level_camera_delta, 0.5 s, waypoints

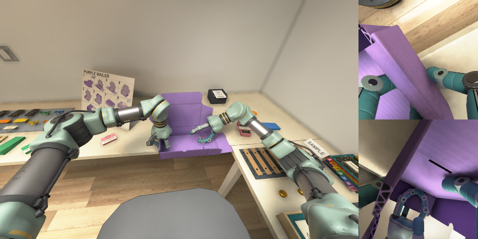R 87 469 437, -82 57 -6, 7 0 -100, 72, tips 0 -45 147, 37 22 147, -38 22 146. L -83 500 383, -1 100 -1, -100 -1 -9, 9, tips 0 20 144, 6 -7 139, -6 -7 139. Base. Head -7 40. Camera 515, 0 65 76, 100 0 0

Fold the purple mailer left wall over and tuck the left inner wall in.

R497510498500500500515t500502499i525505499m499501500 L499496501501500499499t500473483i481515483m519514483 B500500500
